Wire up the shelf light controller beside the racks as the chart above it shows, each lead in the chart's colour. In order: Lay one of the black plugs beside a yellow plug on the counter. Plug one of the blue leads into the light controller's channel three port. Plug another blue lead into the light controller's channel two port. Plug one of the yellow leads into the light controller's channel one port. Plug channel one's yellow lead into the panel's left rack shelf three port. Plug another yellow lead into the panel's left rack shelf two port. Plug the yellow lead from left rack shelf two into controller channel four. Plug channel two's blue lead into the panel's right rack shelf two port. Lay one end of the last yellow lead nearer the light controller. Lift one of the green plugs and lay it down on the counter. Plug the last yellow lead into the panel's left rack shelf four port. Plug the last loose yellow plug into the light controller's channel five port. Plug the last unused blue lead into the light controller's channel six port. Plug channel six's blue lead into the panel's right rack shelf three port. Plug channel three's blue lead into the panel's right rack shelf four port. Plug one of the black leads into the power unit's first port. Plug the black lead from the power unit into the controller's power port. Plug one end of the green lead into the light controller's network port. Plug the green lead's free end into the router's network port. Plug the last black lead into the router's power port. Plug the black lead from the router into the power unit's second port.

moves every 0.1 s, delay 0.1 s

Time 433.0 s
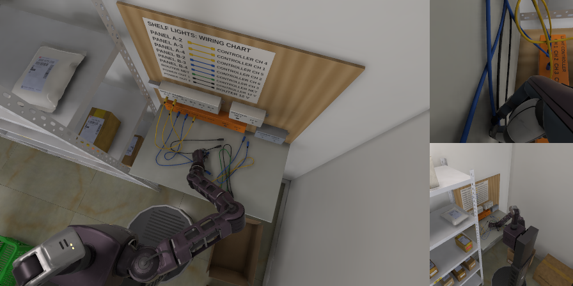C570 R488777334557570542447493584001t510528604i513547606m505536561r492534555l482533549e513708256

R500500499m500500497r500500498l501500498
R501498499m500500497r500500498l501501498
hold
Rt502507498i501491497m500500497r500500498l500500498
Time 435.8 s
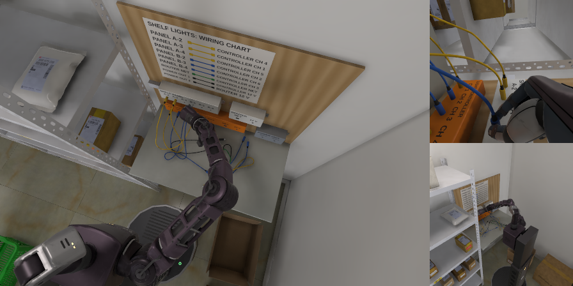C570 R473725368509571570408479533001t511529604i514549606m505537556r492535550l482534545e501670272

hold
hold
hold
hold
hold
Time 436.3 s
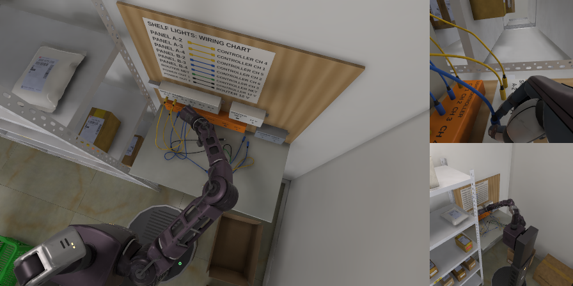C570 R473725368509571570408479533001t511529604i514549606m505537557r492535550l482534545e501670272

R499500500499501500500i501493498
R500501502498502501500t501507498i501492498m500500499
R500500503498502501500
R500500503
hold
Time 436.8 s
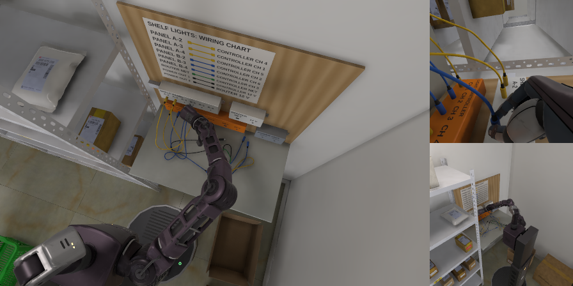C570 R473725369510573568409479535001t511529604i514548606m505537556r492535550l482534545e500670272

R500500501
R500499502500499499500
R500499502
R500499502500498500500
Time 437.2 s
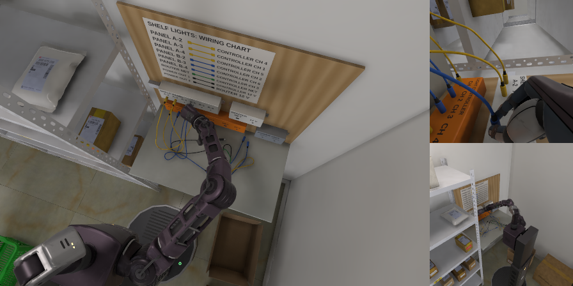C570 R473726369509573568409479535001t511529604i514548606m506537556r492535550l482534545e500670273

R501500503501497500500
R501500504501497500500t501508498i501492497m500501499r499501499l500500499
R501500504501497500500t501510498i501490497
Rt500511497i501489496m500501498r500501498
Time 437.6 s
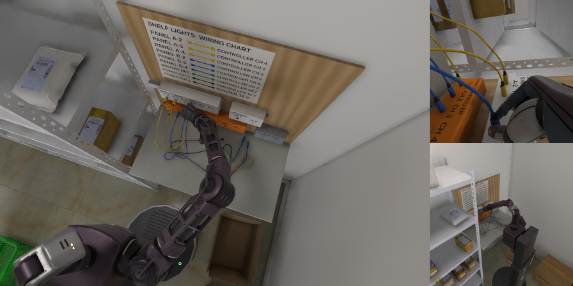C570 R474726370507573568407479532001t512528604i514548606m506537556r492535550l482534545e499671274

Rt500513496i501488496m500500498r500501498l500500499
Rt500513495i502486495m500500498
Rt501515495i503485494l500501499
Rt501514495r500500499
